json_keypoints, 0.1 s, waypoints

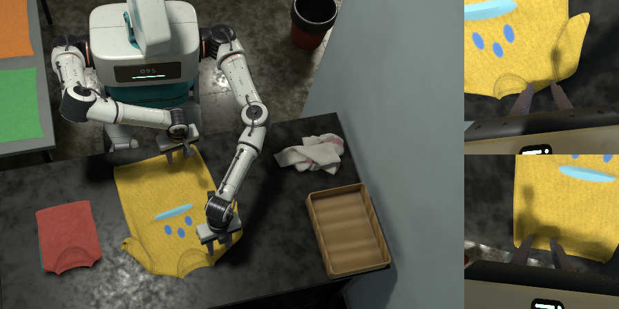R 328 73 34, 0 0 -100, 27 -96 0, 46. L 654 174 32, 15 4 -99, -27 96 0, 46. Base. Camera 1182 7 1882, -41 12 -90, 13 99 7
{"right": {"points": [328.2, 73.6, 153.6, 318.9, 104.8, 33.5, 336.8, 41.7, 33.6]}, "left": {"points": [636.2, 168.5, 150.3, 645.0, 205.4, 31.8, 662.9, 142.3, 31.7]}, "base": [0.0, 0.0, 0.000]}

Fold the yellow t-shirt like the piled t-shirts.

{"right": {"points": [328.2, 73.5, 146.8, 319.0, 104.8, 26.7, 336.9, 41.6, 26.8]}, "left": {"points": [635.1, 168.7, 140.0, 643.9, 205.5, 21.5, 661.9, 142.4, 21.3]}, "base": [-0.2, 0.0, 0.000]}
